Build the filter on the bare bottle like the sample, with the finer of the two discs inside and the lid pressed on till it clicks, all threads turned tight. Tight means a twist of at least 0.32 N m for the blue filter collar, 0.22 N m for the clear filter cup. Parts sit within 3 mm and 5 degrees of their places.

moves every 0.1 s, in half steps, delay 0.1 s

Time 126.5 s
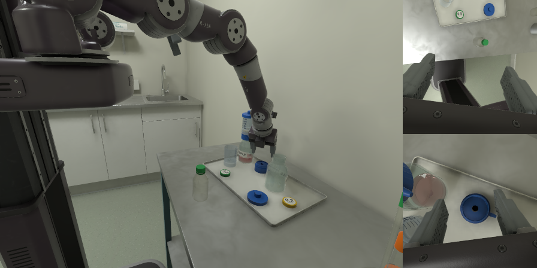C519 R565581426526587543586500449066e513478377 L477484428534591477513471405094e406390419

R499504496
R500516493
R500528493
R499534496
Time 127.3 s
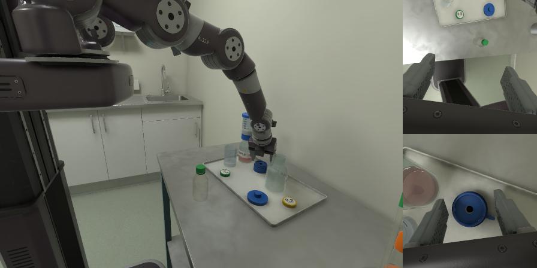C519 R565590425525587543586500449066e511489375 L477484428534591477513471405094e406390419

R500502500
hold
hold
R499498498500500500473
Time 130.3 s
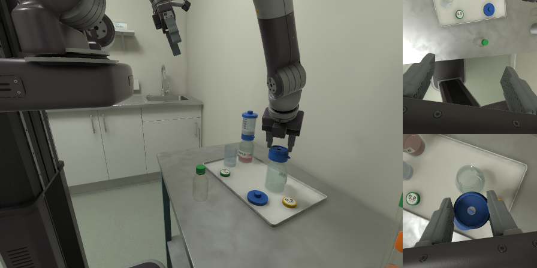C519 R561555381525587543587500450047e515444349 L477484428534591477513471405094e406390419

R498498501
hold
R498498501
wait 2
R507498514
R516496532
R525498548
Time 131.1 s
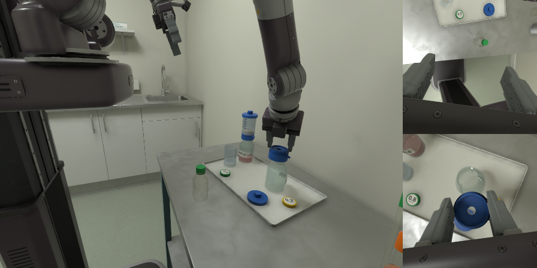C519 R562555383525587543587500450047e516445351 L477484428534591477513471405094e406390419

R528500553
R522510541
R514520525
R505524511
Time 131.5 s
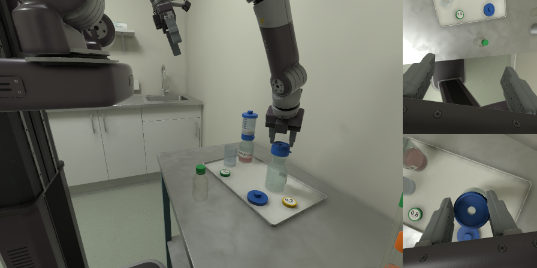C519 R567557393524587543587501450047e517450357 L477484428534591477513471405094e406390419

R498520501
R497516499
R499514498
R499508498
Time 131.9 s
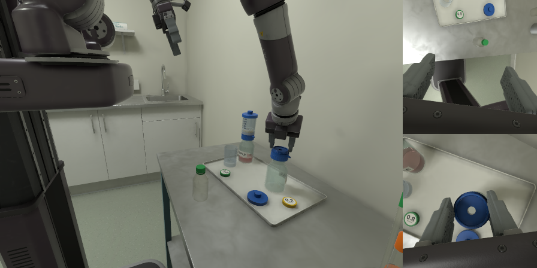C519 R568561394525587544587500450048e518453357 L477484428534591477513471405094e406390419

hold
hold
hold
R502500499500500500500
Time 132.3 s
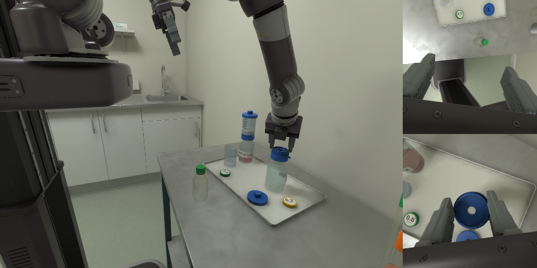C519 R568561394525586544587500450047e518454357 L477484428534591477513471405094e406390419

hold
R500500500
hold
R497498499500500500500
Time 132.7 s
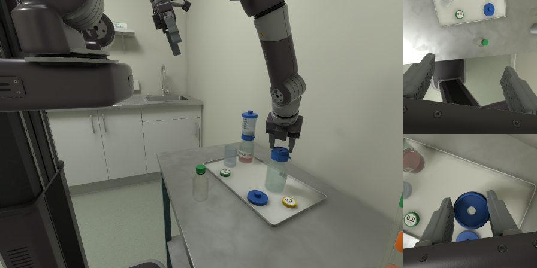C519 R568561394525586544587501450047e518453357 L477484428534591477513471405094e406390419

hold
hold
hold
hold
R499498498500500500519 L508516502502500499500
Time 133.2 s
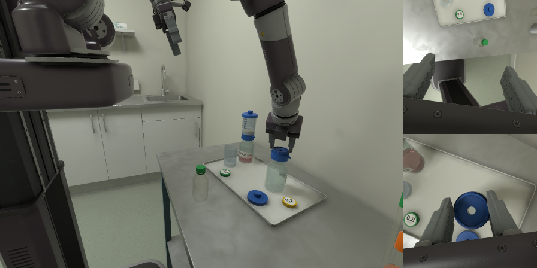C519 R568561394525586544587501450047e518453357 L477484428534591477513471405094e406390419

R498496497 L524536504
R495486489 L538554504502502496500
R490480478499498498500 L551568505504502492500
R483490456502494499500 L555578507506500491500
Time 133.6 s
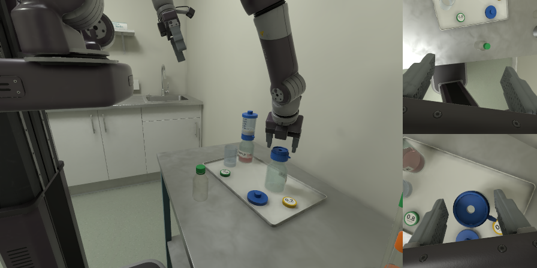C519 R568559393525586544587500450066e517450356 L484493429535591478512472405094e421391425

R481510438502492499500 L553580508508500490500
R485538433503488498500 L555584507512502490500
R497562440504486499500 L555584507512502490500
R510578453504486499500 L556582509511502488500
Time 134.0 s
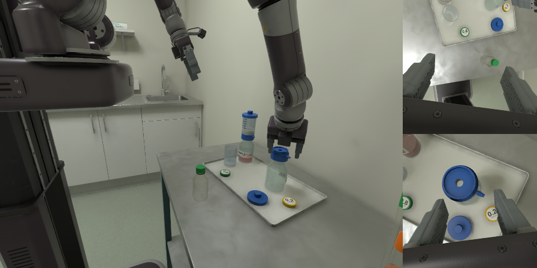C519 R565564380523585547590500457066e520457346 L496512430539590483509478403094e442402431

R519584466505486497500 L557582510511502488484
R522576479502488496500 L557582510511502488500
R520562487502492496492 L557582510513502487500
R513542494 L557580510513502487500
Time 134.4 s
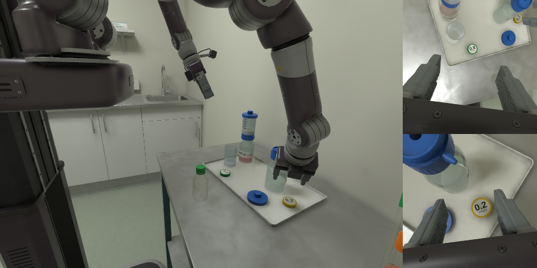C519 R570582373518583552594500466066e523477340 L510531432546588489505485401078e451422431

R508526497501498497500 L554580510512502490500
R503512501 L554578510511500491500
R498504501500500500500 L556578509510500489500
R498498501 L556580509510502489500
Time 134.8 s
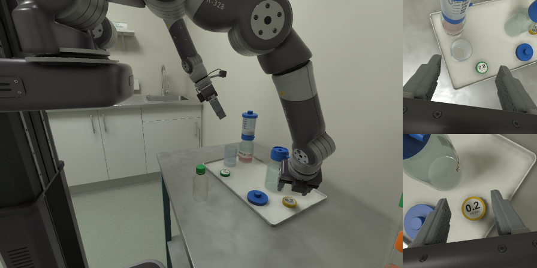C519 R571588373518583553595500468058e523482339 L522550434551586496503493400078e456445430

L552578509511502491500
L543572508507500493500
L530560506506500494500
L517544503504500495500e513552498
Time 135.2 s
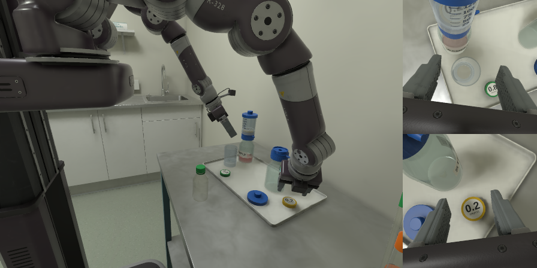C519 R571588373518583553595500468058e523482339 L533568436555584500502499400078e460465430

L506528501502500496500
L501512502
hold
L498498501
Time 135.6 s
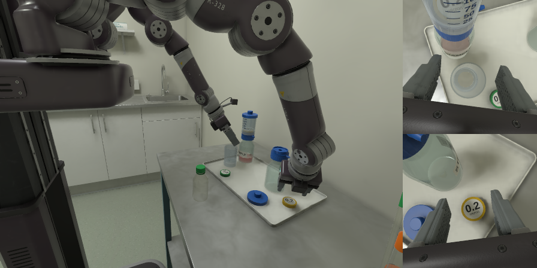C519 R571588373518583553595500468058e523482339 L535573436556583501502500400078e461469430

hold
hold
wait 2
L496496501
hold
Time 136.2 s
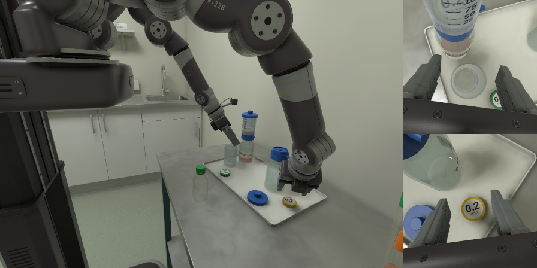C519 R571588373518583553595500468058e523482339 L535573436557582501502500400078e461469430

hold
hold
R498516501
R498532501498502501500
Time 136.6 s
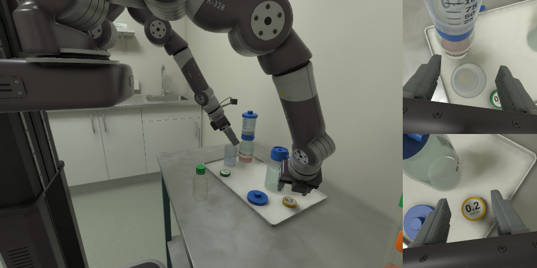C519 R571589373518583553595500468058e523483339 L535573436557582501502500400078e461469430

R498536501
R497532499
R497522499
R497510499
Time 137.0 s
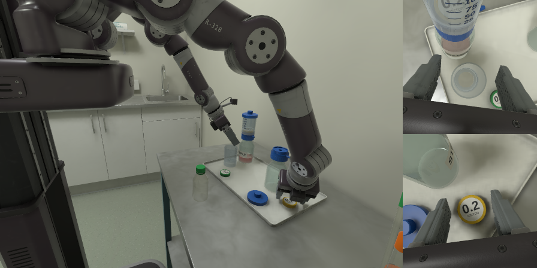C519 R571596373518583552594501467058e521491339 L535573436557582501502500400078e461469430

hold
hold
R498498501500500500476
hold
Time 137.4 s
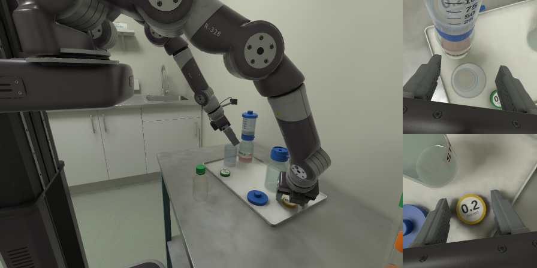C519 R572597373518583552594500467041e521492339 L535573436557582501502500400078e461469430

hold
hold
R497498499499500498491
hold
hold
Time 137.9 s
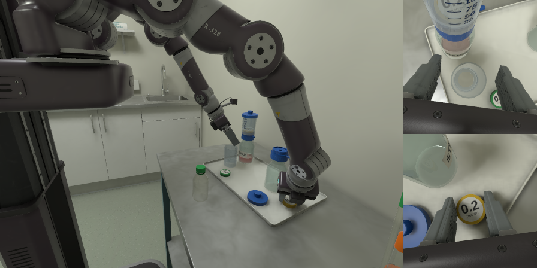C519 R572597373519583552594500467040e521492339 L535573436557582501502500400078e461469430

R496478501
R494456499500502500500
R488430496500506500500
R481414496501508502500
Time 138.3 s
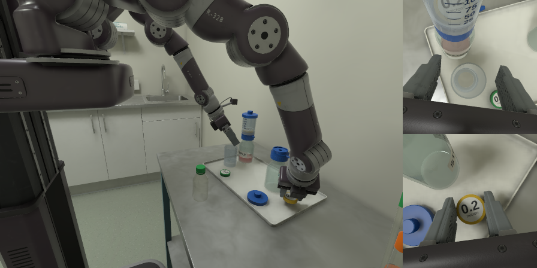C519 R571588372520583551593499464040e522481340 L535573436557582501502500400078e461469430

R476404504501510502500
R475400514501512502500
R477402527501514502500
R478408536501512502500
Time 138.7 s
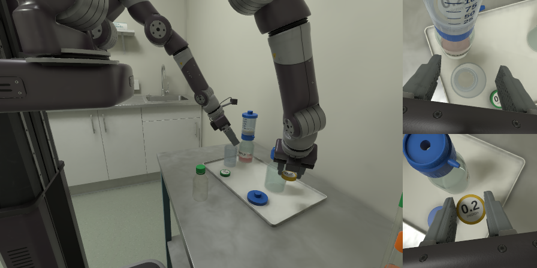C519 R567570374524583550590500457040e521464341 L535573436557582501502500400078e461469430

R480422539500510500500
R482438538503508501500
R484462530
R487482523500502500500
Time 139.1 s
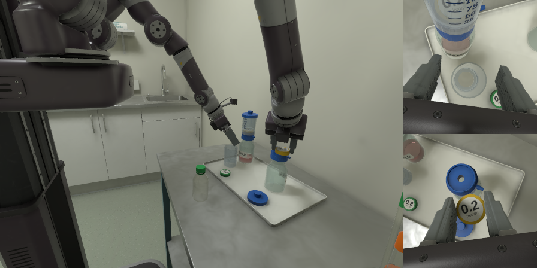C519 R563555382528583549587500450040e515446347 L535573437557582501502500400078e461469430

R492492513
hold
hold
R508498519
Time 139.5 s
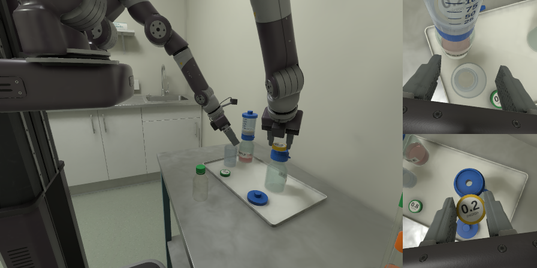C519 R562554384528583548586500450040e514445349 L535573436557582501502500400078e461469430

R519500536
R524506544
R523512542
R513518527502500499500
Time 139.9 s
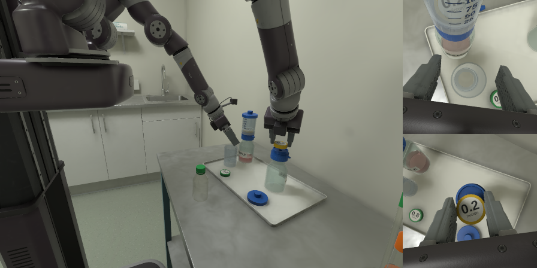C519 R567556393528583548587500450040e516449354 L535573437557582501502500400078e461469430

R504520509
R498518501
R496514498
hold
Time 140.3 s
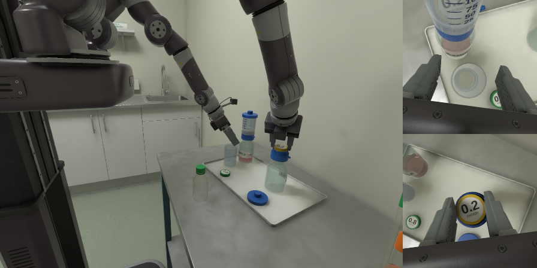C519 R568559394528583549587500450040e516453355 L535573436557582501502500400078e461469430

R497506499
R497506499
hold
R500498500500500500500
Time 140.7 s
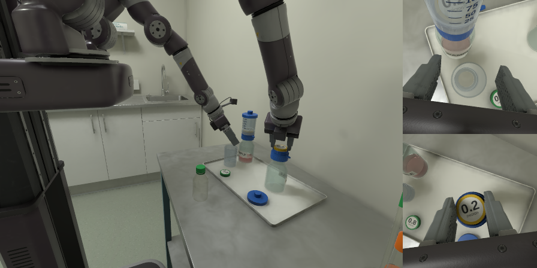C519 R568559394528582549586500450040e516453355 L535573437557582501502500400078e461469430

hold
hold
hold
hold
R497500499500500500518
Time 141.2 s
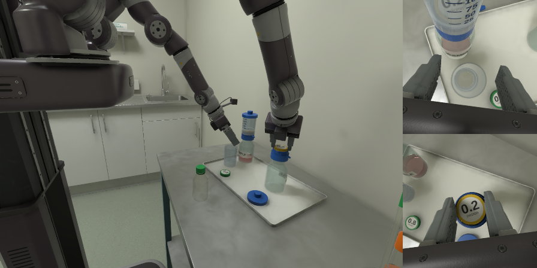C519 R568559394528583549586500450040e516453355 L535573436557582501502500400078e461469430

hold
hold
hold
R494492499 L496502498
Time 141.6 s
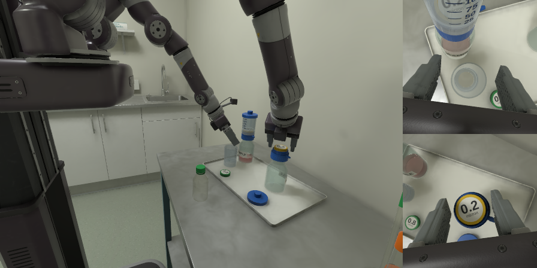C519 R568560394528583549586500450058e516453355 L535573437557582501502500400078e461469430

R489480490 L492512496
R479468483 L488524493
R462462472e494480494 L488536493e501536497
R444462462502498499500e492476491 L493540497e507536500
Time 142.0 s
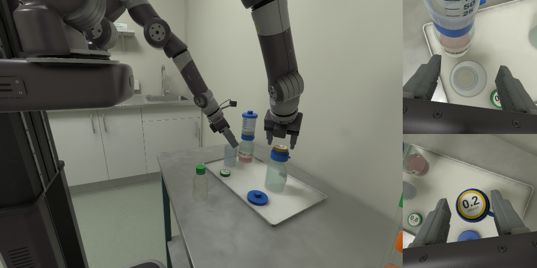C519 R565555391528582549586500450058e514446353 L533577436556583501502500400078e460474429

R430462460e491474487 L497532499e508530502
R424464461502500499500e490472488 L497520499e506520501
R424464464502500499500 L497512499e504512499
R429466468502498499500 L497504499501500497474e503506501
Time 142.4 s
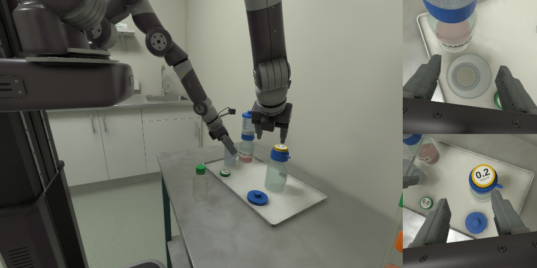C519 R550547382529581550587500450058e508434347 L533584435556583501502500400078e462479429

R436472472503498501500 L497500499e500504500
R451478480 L497498499500500500500e500502500
R467486486
R479492490
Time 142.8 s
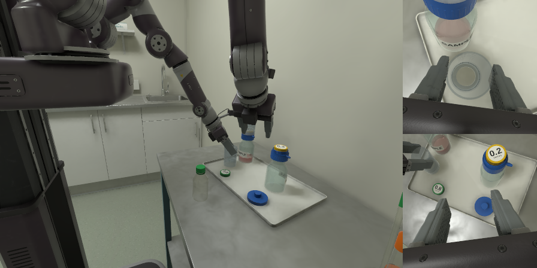C519 R539541377530580552587500451058e503428344 L533584435557582501502500400058e462479429

R488496496
L498498501500500500490
hold
hold
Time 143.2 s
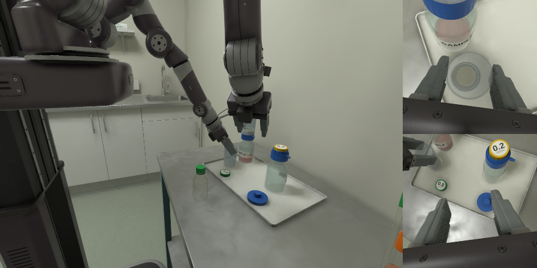C519 R537541376529581552587500451058e503428343 L533584435557582501502500400058e462479429

hold
hold
L497480495500502500500
R497498499 L500460488501508502500
L504446469502518503500
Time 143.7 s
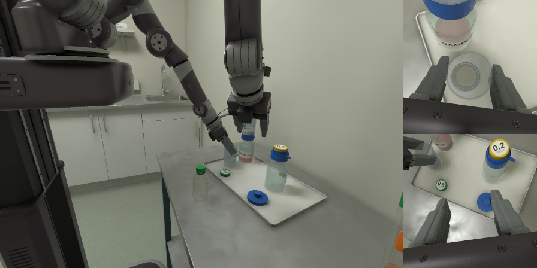C519 R537541376529581552587500451058e503427343 L533582435557582500500500400058e462475429

L509440448502528506500
L513440439500534507500
L515444440499536506500
L519448445499536503500
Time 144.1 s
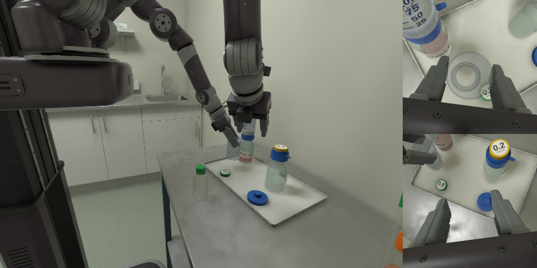C519 R537541376529581552587500451058e503428343 L536569424552584490479501402058e471459427

L522448445498538501500
L524446449497538499500
L527444454497536499500
L533438455499536498500
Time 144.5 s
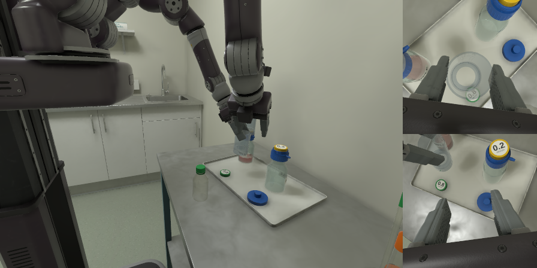C519 R537541376529581552587500451058e503427343 L542558413547584475453500412058e479448426

L536434457498536497500
L537438466498528497500
L536444474498520497500
L527458482498514497500
